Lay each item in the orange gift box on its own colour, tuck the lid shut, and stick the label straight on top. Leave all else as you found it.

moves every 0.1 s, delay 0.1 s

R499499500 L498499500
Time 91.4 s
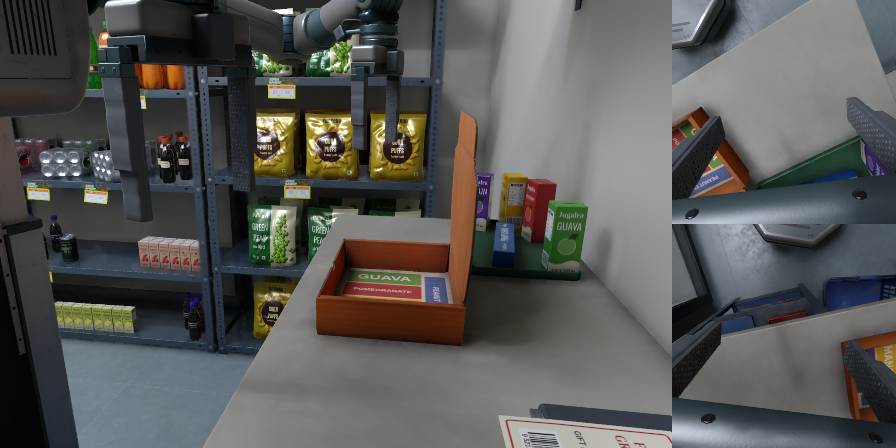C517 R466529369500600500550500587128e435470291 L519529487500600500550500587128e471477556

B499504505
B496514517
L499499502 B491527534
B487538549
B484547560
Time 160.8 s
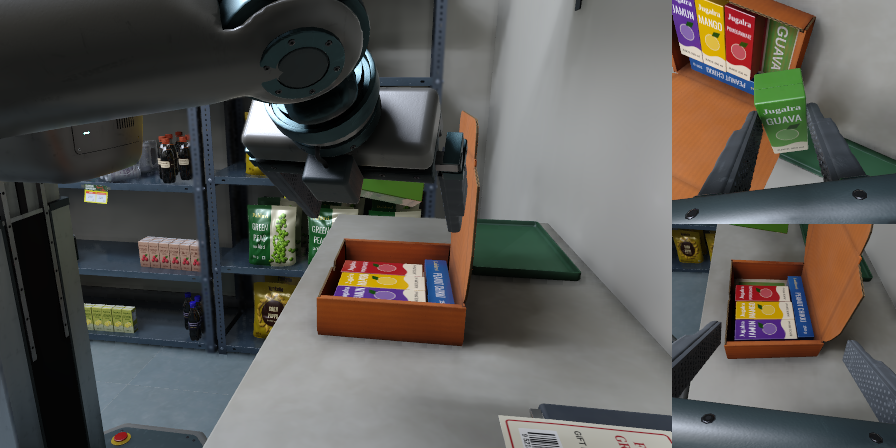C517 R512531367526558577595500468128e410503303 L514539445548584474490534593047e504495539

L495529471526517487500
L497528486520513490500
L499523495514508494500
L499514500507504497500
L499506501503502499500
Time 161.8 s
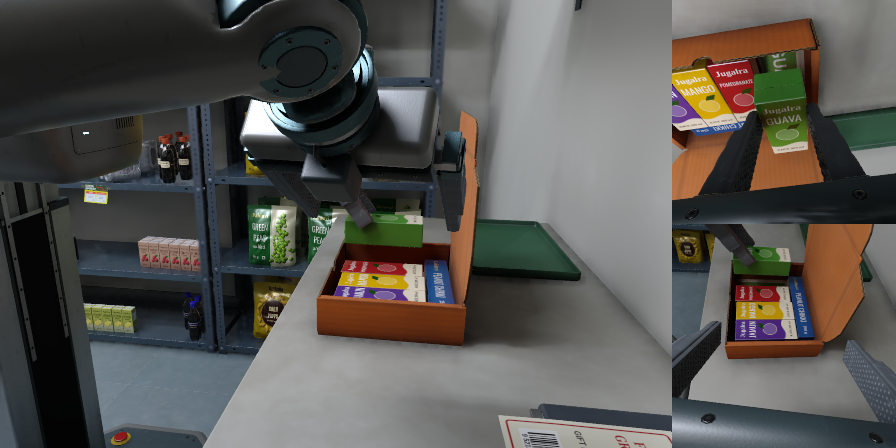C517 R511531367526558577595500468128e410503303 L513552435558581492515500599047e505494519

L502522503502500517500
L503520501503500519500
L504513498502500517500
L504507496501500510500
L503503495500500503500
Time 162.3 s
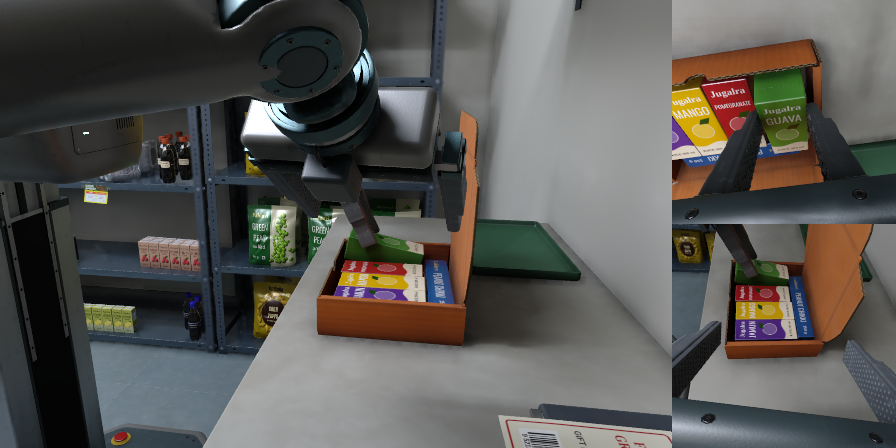C517 R512531367526558577595500467128e410503303 L514560435539592494515500599047e505497522

L501504497499500496500
L500505499499500492500
L498505500499500491500
L498503501499500493500
L498501501499500496500
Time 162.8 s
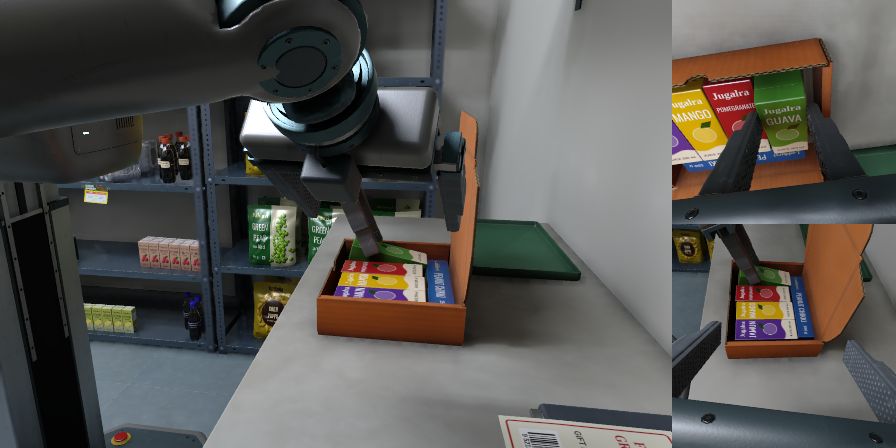C517 R511531367526558577595500468128e410503303 L515563433543590494515500599047e505499520

hold
hold
hold
R500496503501502504460 L499499501500500500506
R502493504503505509460
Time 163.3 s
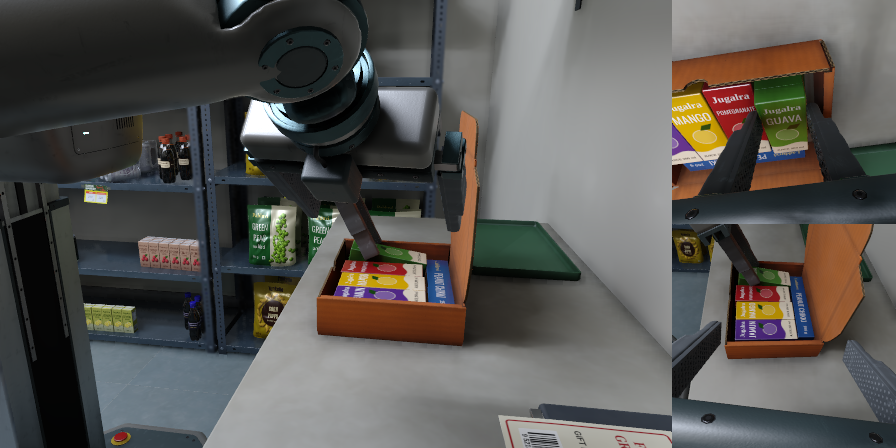C517 R512530368526558577594501467126e410503303 L515564433545589493515500599047e505499520

R505488508508511517460 L500495501
R508483511512517525460 L500491502
R510478514515523534460 L501483503499499500500
R512474516517525540484 L502476505496496502500
R513472517518526543500 L506473512491489505500
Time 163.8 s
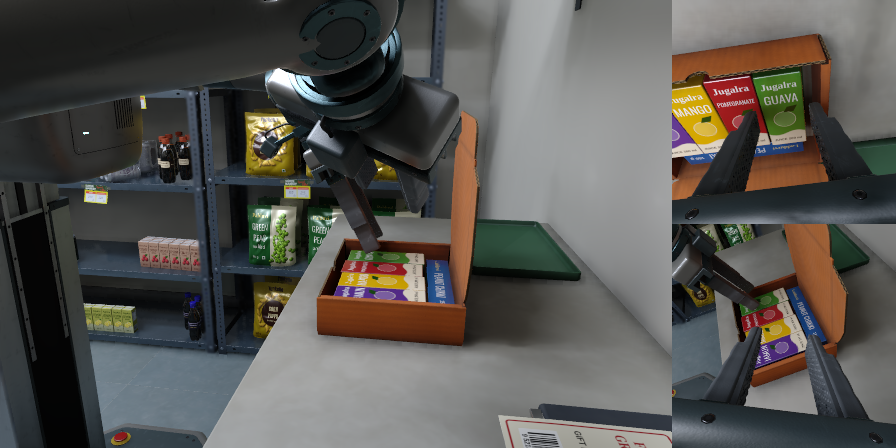C517 R515523372523554581573544449040e417501304 L515559434544589493513501599053e505496521

R514471517518526545500 L511474520486481509500
R513472518518526545500 L518478528480473514500
R513472518517525546500 L522481534476466517500
R513472518517524546500 L525484538475461520500
R514473517517524547500e523485509 L526484539476460522500
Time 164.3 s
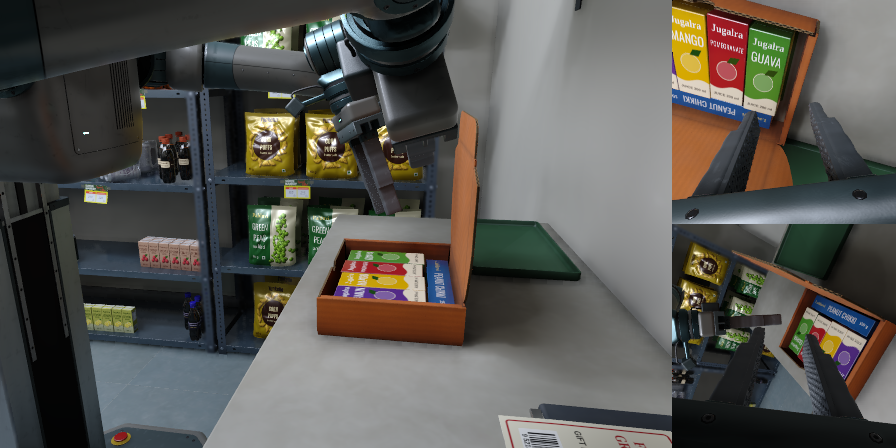C517 R522511379520547586503587451040e426496308 L523549446531593481469528591053e503499542

R515477518517523548500e523485510 L527483536477459525500
R517481519516522548500e523485511 L528481531479459526500
R519487522516520549500 L531478521482459528500
R520492523515520549500 L533477512484460529500
R521495524515519549500 L533475503487464528500
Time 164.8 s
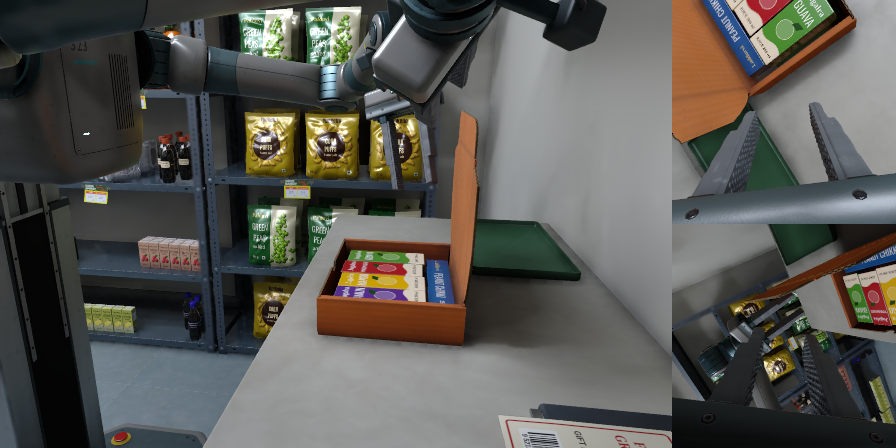C517 R530504388517539591429568483040e435491312 L537541457509593464412524541053e499504556

R521497524514518549500 L530476498489468525500
R519497523513516546500 L523481496493476518500
R517497521511514541500 L515487497495484512500
R512497516508510530500 L507493499498492506500
R508498511506507520500
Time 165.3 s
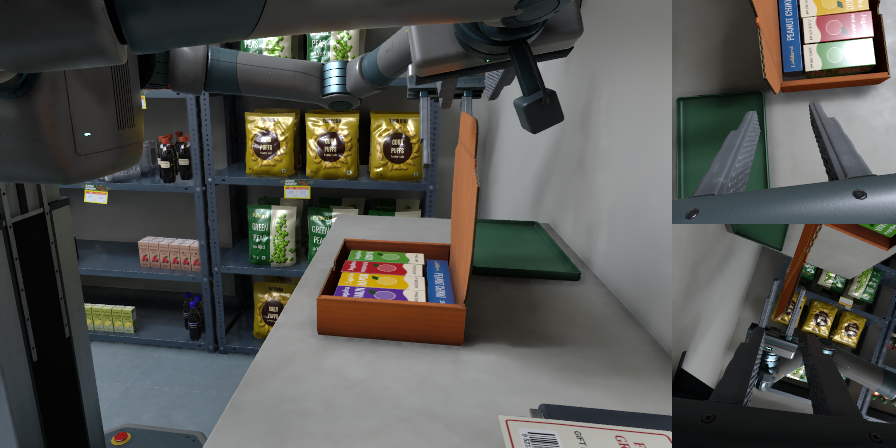C517 R539503397514532594401509512040e445488319 L547534456497589455400500507053e501502551

R503498506503504510500
hold
R499499501500500501500
R499499501
hold
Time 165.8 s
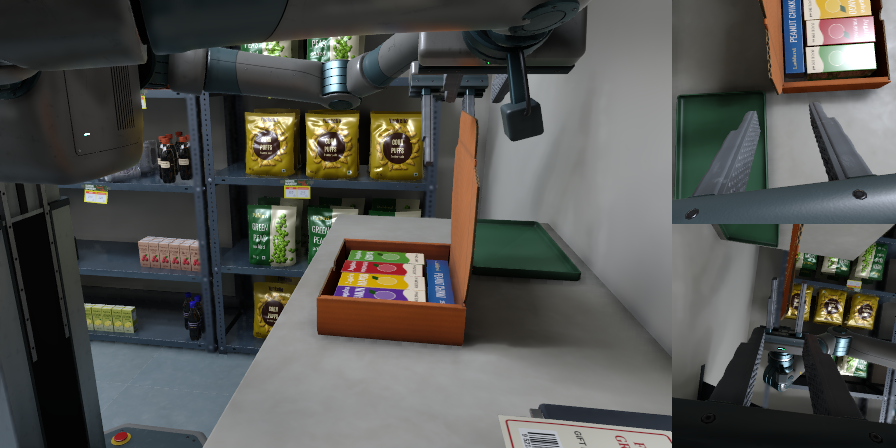C517 R540503398514531594401500515040e446488320 L547533456497589455400500506053e501502551

R499499501500500500490
R499502501
R499507501
R499513501
R499518501
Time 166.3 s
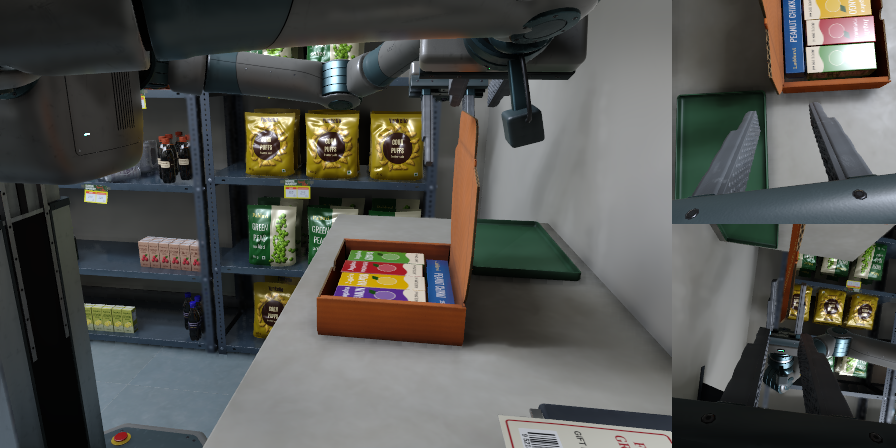C517 R540505398514531594401500515030e446489320 L547533456497589455400500506053e501502551

R499521501
R499521501
R499516501
R499511501
R499506501
